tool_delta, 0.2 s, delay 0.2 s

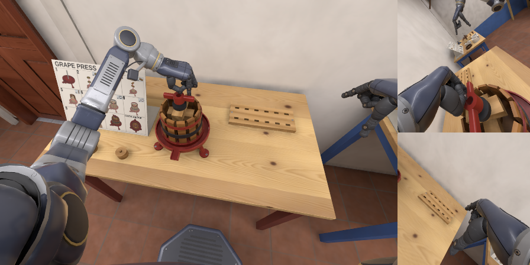R 406 340 300, -1 98 17, -4 -17 98, 72, tips 16 -12 123, 16 105 124, 6 44 74, -10 40 66, -21 39 59. L -36 420 454, 29 96 -2, -96 29 7, 0, tips 21 -44 80, 17 -47 124, 6 -43 75, -10 -40 66, -22 -38 60. Base. Head 10 55. Camera 692, 0 82 57, 100 0 0

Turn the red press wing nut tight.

R500500500500500500501t500500500i500502499m500500500r500499499l500500500 L546521494500500500500t501499500i499498501m500500500r500500499l500500500 B500500500
